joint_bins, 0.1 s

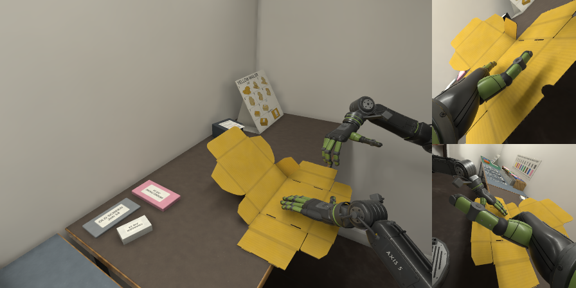R joints 5 42 5 113 88 -79 -31, 390 -233 904, -5 35 -94, 59 77 25, 37, tips 123 21 43, 21 66 125, 4 80 125, -12 81 122, -26 61 109. L joints 13 15 -44 109 4 -59 21, 441 -11 787, 21 -12 -97, -84 48 -24, 74, tips 109 -59 60, 27 -143 97, 4 -154 102, -18 -145 98, -38 -123 84. Torso joints 424. Base. Camera 422 644 1396, 41 -79 -46, -90 -44 -4

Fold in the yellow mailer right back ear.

142 122 121 111 136 124 118 100 128 128 128 128 128 128 128 128 128 128 128 128 128 128 128 128 128 128 128 128 128 128 198 128 128 128 128 128 128 128 128 128 128 128 128 128 128 128 128 128 128 128
